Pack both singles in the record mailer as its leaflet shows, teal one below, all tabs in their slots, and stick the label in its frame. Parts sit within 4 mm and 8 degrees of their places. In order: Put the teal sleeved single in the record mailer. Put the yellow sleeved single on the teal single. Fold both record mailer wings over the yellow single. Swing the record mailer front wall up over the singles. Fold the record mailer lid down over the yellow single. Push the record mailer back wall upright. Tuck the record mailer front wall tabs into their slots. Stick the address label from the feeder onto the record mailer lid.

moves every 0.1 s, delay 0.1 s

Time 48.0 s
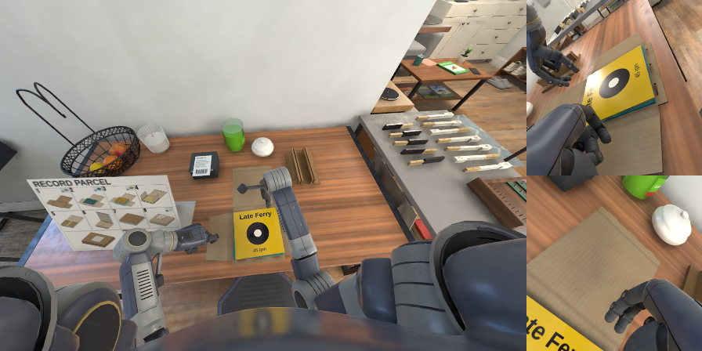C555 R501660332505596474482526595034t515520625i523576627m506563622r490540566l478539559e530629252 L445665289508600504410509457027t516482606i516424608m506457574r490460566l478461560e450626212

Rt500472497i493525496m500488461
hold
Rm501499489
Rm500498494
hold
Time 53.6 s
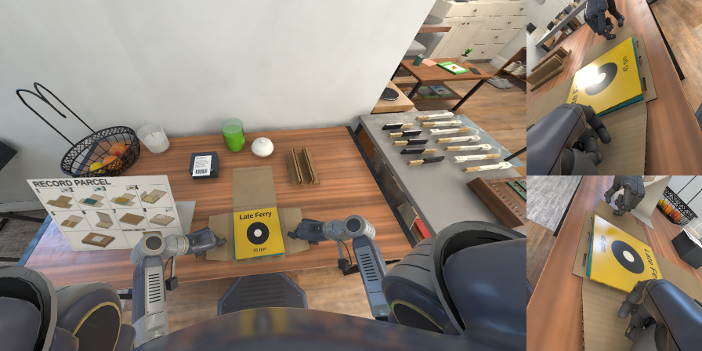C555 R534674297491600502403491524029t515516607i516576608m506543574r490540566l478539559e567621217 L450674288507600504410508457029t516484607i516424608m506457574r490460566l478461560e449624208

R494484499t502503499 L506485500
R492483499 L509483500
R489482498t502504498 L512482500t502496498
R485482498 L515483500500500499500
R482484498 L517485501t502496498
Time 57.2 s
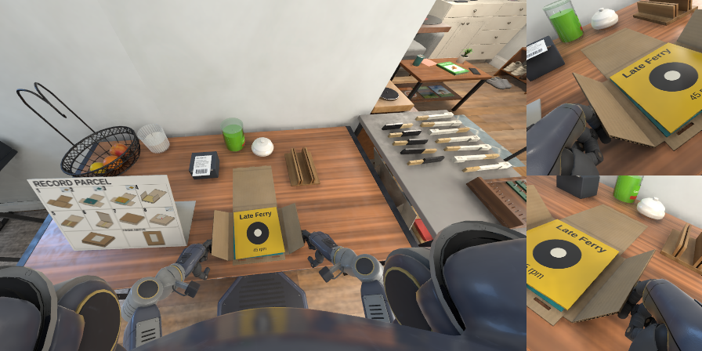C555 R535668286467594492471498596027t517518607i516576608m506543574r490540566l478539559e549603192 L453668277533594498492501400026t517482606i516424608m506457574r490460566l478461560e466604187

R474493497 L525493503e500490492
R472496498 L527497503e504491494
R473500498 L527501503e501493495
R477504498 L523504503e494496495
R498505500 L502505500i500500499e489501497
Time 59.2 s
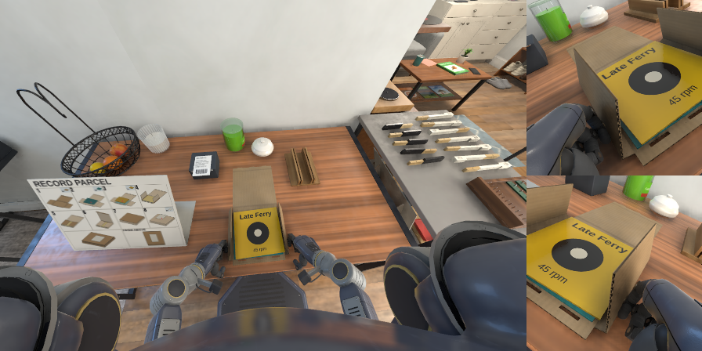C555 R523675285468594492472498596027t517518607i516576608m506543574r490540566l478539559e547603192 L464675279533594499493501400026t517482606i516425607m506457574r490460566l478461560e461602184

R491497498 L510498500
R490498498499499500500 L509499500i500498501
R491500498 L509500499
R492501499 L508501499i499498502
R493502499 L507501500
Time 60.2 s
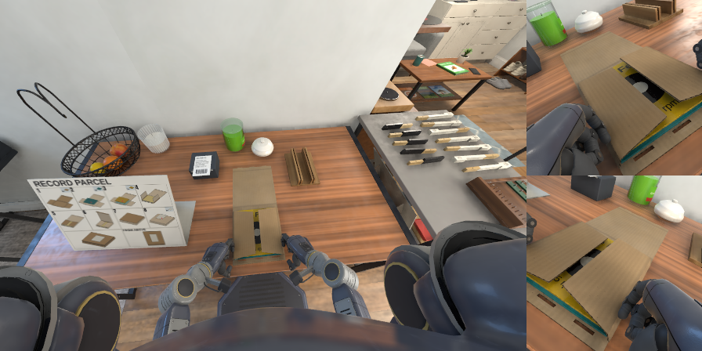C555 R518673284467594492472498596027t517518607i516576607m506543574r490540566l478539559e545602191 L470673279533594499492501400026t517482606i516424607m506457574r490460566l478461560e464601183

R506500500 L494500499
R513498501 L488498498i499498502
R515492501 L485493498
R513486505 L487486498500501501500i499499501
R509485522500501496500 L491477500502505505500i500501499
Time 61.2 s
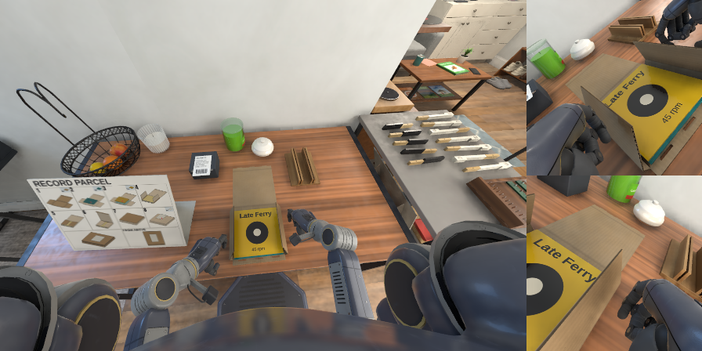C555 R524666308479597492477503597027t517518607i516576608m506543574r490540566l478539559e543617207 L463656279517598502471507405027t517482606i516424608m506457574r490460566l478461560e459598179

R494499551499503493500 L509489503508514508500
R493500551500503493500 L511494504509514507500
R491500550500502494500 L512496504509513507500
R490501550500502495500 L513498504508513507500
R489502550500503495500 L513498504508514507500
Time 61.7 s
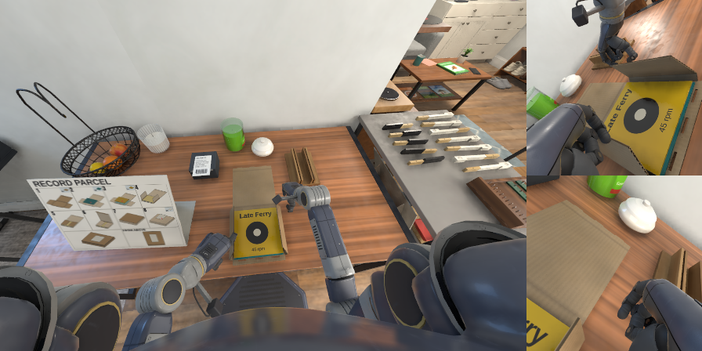C555 R520666337491599491483508598027t517518607i516576608m506543574r490540566l478539559e549630239 L468651281504599515446515417026t517482606i516424608m506457574r490460566l478461560e452596177

R487503549500502496500 L512498503509514507500
R485504548500501497500 L512497503509514507500
R484504547500502497500 L513498503508514507500
R483505547 L513498504508513507500
R482506547501501498500 L512498503509513507500
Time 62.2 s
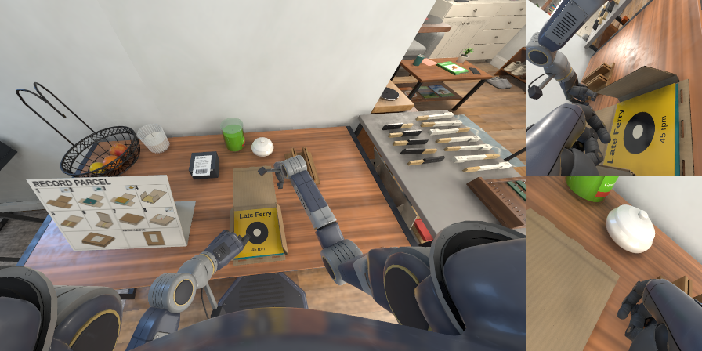C555 R513668364498599489487510599027t517518607i516576608m506543574r490540566l478539559e551628271 L475650284496595531424517438026t517482606i516424608m506457574r490460566l478461560e443599179

R482506546501501498500 L512498503509514507500
R483505543501501498500 L512498503509514506500e487508508
R489503526 L512498503509514506500e489508509
L512498503508513507500e488510510
L512497502508513508500
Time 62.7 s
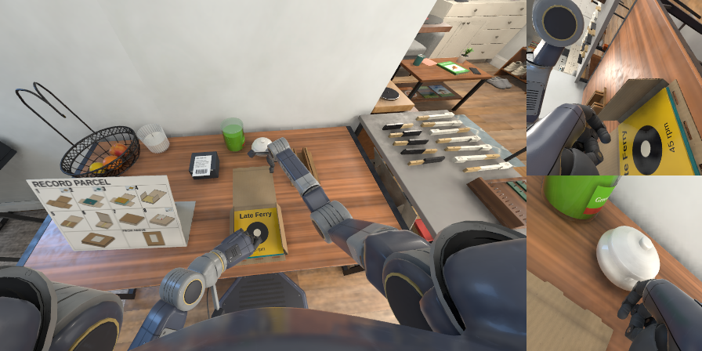C555 R505671384502599489489511599027t517518607i516576608m506543574r490540566l478539559e545617294 L482649287495588548408514463026t517482606i516424608m506457574r490460566l478461560e435604182

L512498502509514507500
L512498503509514507500
L511498504508512506500
L507499502505508504500
hold
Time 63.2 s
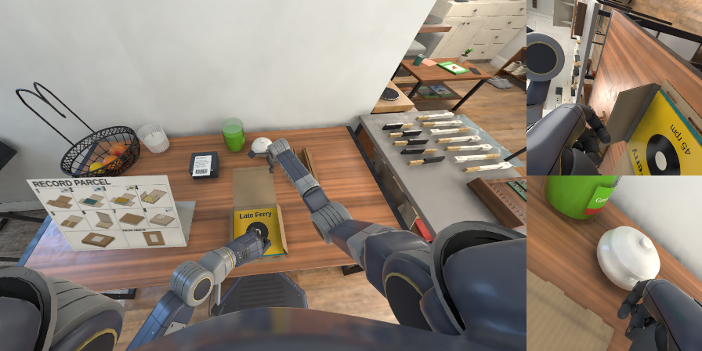C555 R505671384501600490489510599027t517518607i516576608m506543574r490540566l478539559e545617294 L488647290497579562401506488026t517482606i516424608m506457574r490460566l478461560e428609189

R500499499 L500499499500500500500
hold
L500500499
Lt500504505i500493504m500499505r500500501
Lt501518512i500476507m499487524r499499515l501501505
Lt501534512i502458503m498454540r497476541l499493530
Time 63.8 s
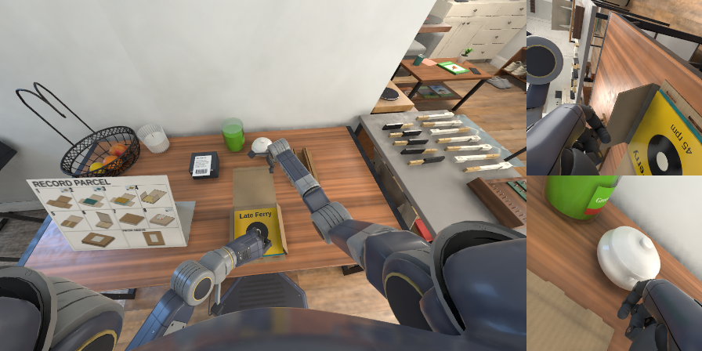C555 R505671384501600490489510599027t517518607i516576608m506543574r490540566l478539559e545617294 L488647290497578562401505489028t517483607i516422609m506457575r490460566l478461560e428610190

Lt499544499i505459496m498423529r494435545l494459545
Lt497537488i505474493m499427508r498415521l489422524
Li503487494r500434498l491423494
Lm500484493r503474492l495455480
Lr501490494l501485486
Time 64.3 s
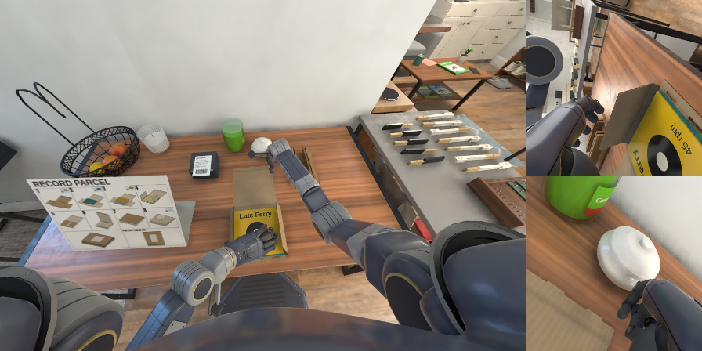C555 R505671384501600490489510599027t517518607i516576608m506543574r490540566l478539559e545617294 L488647290497579562401505489096t515534609i521373608m504374611r486379610l469391598e428610190

L501501499500500499500l501495494
R500502500 L502511498501501492500
R500504500 L505520499501500486500
R500505500 L519516502501499490500
R500505500 L534510503501499498500
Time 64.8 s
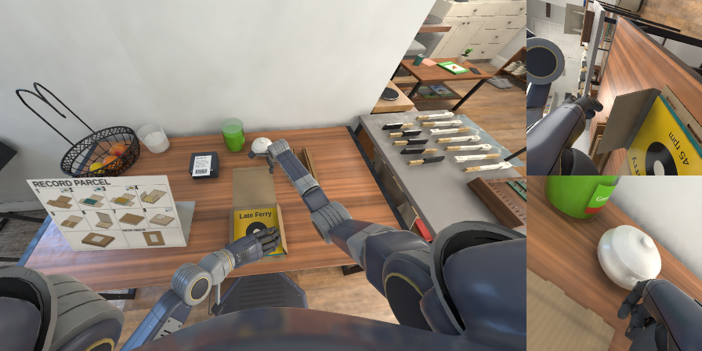C555 R505672384501600490489510599027t517518607i516576608m506543574r490540566l478539559e545617294 L490652290506578562402516490096t515536607i521371607m504370608r487369604l469375583e421609192

R501504500 L527514502500500508500
R501504499 L509519500499500514500e533507498
L500513499499500510500e519502498
Le505501500
hold
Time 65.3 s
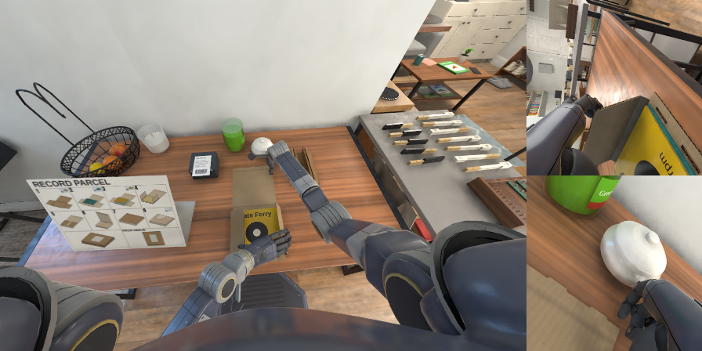C555 R505675384501600490489510599027t517518607i516576608m506543574r490540566l478539559e544617294 L498660291497578562401505489096t514536606i521371607m504370608r487369604l469375583e435614193

hold
hold
hold
hold
L500499498
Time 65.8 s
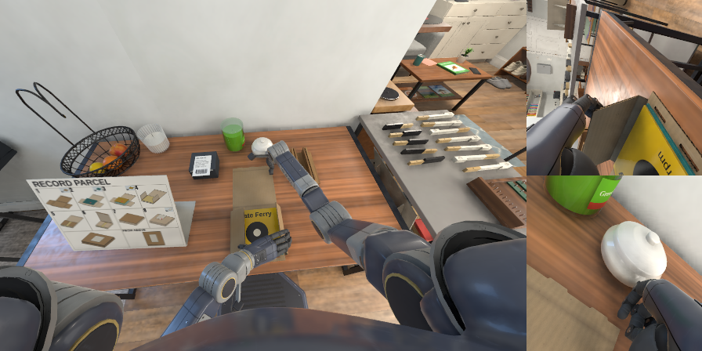C555 R505674384501600490489510599027t517518607i516576608m506543574r490540566l478539559e544617294 L499660291497578562401505489096t514536606i521371607m504370608r487369604l469375583e435614193

hold
hold
hold
R500501499 L494501499t501493506i500508507m500508507r500508507l502507508
R500503499 L487502498t501488510i500512510m500512510r500512510l503510511
R500504499 L487505498i500511509m500512509r500511509l502510510
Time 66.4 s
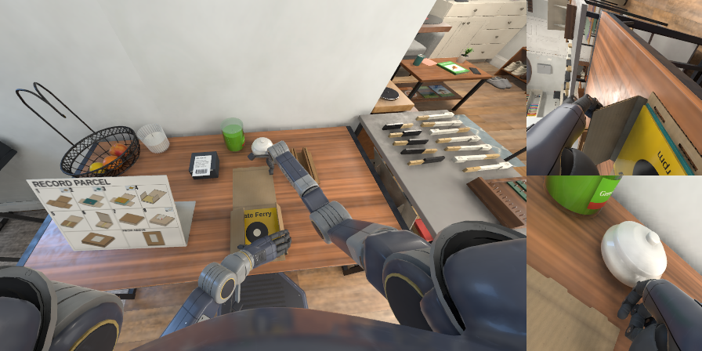C555 R505675384501600490489510599027t517518607i516576608m506543574r490540566l478539559e544617294 L497660290497578562401505489096t515535608i521372608m504371609r487371606l470376585e434613192

R500504499 L490508499t500492506i500511508m500512508r500511508l501510509
L495511499t500495503i500512508m500512508r500511507l500511509
R501501498 L498513499t500496502i500512507m500511506r500512507l500510508
R501500496 L500513499t500503499i501504502m500512504r500512504l500508505
R501500495 L500512499t500501498i500506502m500502500r500507502
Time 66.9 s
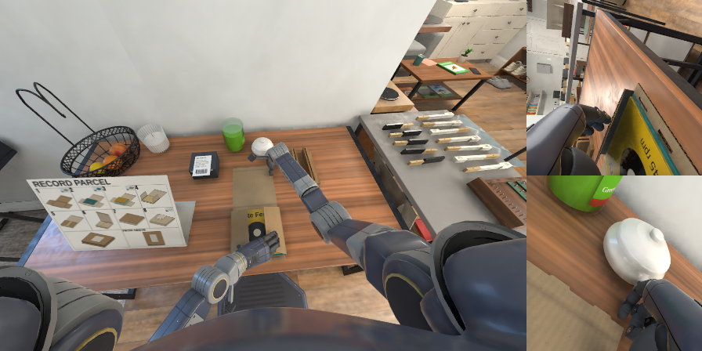C555 R505676384501600490489510599027t517518607i516576608m506543574r490540566l478539559e544617294 L493665290497578562401505489096t515522618i520390622m504391624r487390620l472394601e429613193

R501500495i500500499 L500511499t501495501i500508503m500502501r500507500l500503502
R501500495 L500509499t501492503i500509504m500501501
R500500494 L500505500t502492503m500503501
R500499494i500501500 L500502500t501493503i501507502m500504500l500501500
R500500495i500499500 Lt502493503
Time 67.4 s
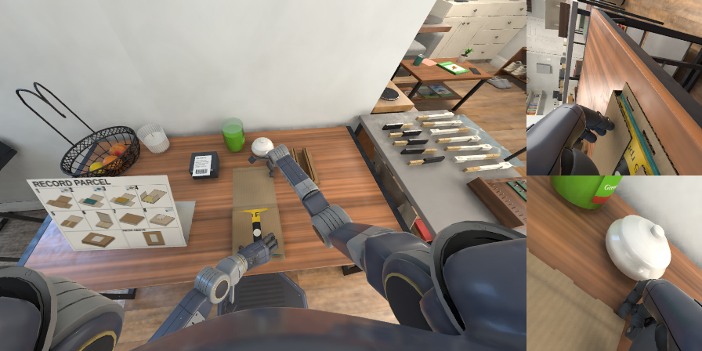C555 R505676382501600490489510599028t517518607i516578607m506543574r490540566l478539559e545619292 L493669290497578562401505489096t514518619i520398625m504397626r488401621l472400605e428613194

Ri500497500 Lt502493503i501507502
Ri500496500 Lt502492502i501507501m500501500
Ri501495500 Lt502492502i501507502
Ri501494500 Lt502493502i501507502m500502501
Ri501494499 Lt502493502i501507502
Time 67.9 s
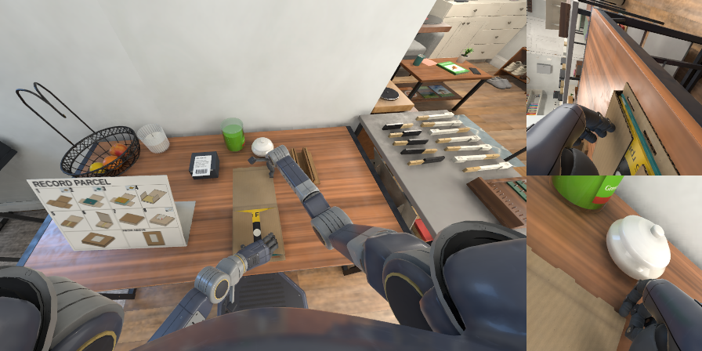C555 R505676381501600491489509599029t517518607i516580608m506543574r490540566l478539559e545619291 L493669290498578562401506489095t513511621i520401626m504400625r488401621l472402605e428613194

Ri501493499 Lt503486504i501511501m500507500
Lt503481505i501511500m500507499
Ri501492499 Lt503480504i501511500
Li501506500
Lt503496501i501501500m500499500
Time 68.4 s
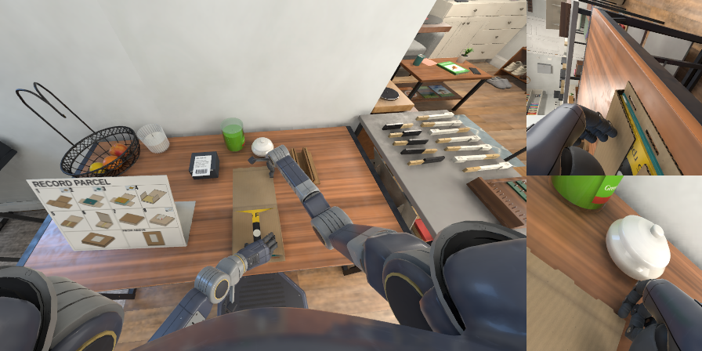C555 R505676381501600491489509599027t517518607i516577608m506543574r490540566l478539559e545619291 L493669290498578562401506489070t512494626i519411627m504408625r488401621l472402605e428613194

Ri500494499 Lt503506500i501498500m500497500
R500499497 Lt503511499i501496499m500496500
R500497497 Lt503513498i502494499m500496500
R500495497i501494498 Lt503512498
R500493498i500499499 Lt503509499i502495500
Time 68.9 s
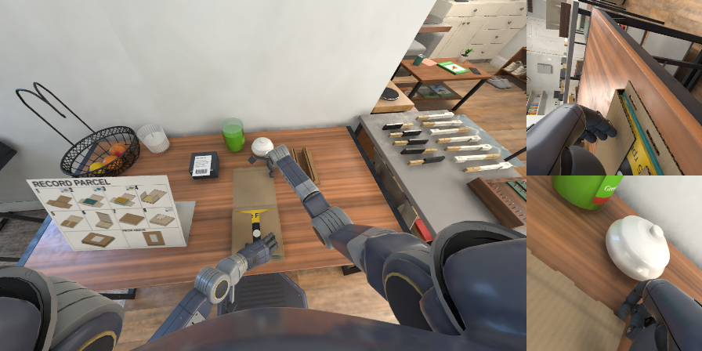C555 R505676381501600490489510599026t517518607i516574608m506543574r490540566l478539559e545619291 L493669290498578562401506489076t512497626i519408626m504404625r488401621l472402605e428613194

R501489499i499504501 Lt503507499m500499500
R501484499i499505501
R500476497 Lt503498501i501500500m500501500
R500467494 Lt503492502i501503500m500502500
R501461489 Lt503485503i501507501m500504500
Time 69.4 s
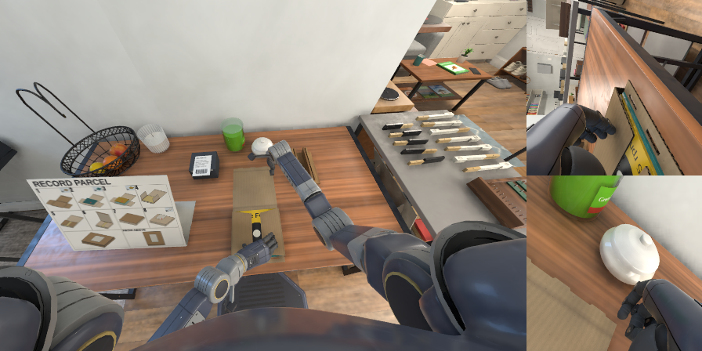C555 R505668380501600490489510599027t517518607i516576608m506543574r490540566l478539559e546620290 L493669290497578562401506489086t512506625i519405626m504403625r488401621l472402605e428613194

R502457485e506500500 Lt503487502i501506501
R503455479 Lt503492501i501505501m500501500
R503456473 Lt503499500i502502500
R503459468 Lt503503500i502500500m500498500
R503461464 Lt503506499i502499500
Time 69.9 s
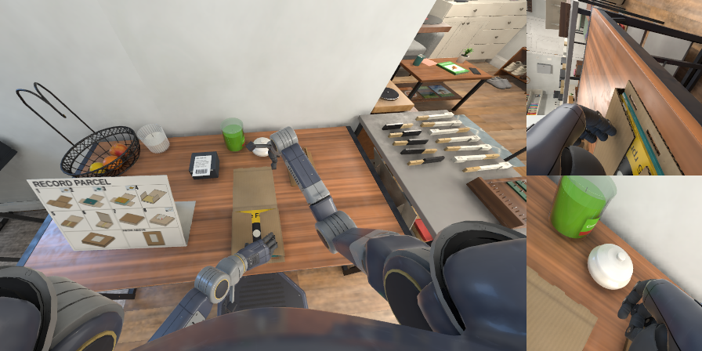C555 R506645370501600491489509599027t517518607i516576608m506543574r490540566l478539559e548621288 L493669290497578562401505489074t512496626i519407626m504406625r488401621l472402605e428613194

R504466460 Lt503508499i502498500m500497500
R505471456 Lt503508499
R505476452 Lt503507499i501497500
R504481450 Lt503501500i501499500
R505488448 Lt503495501i501502500m500502500
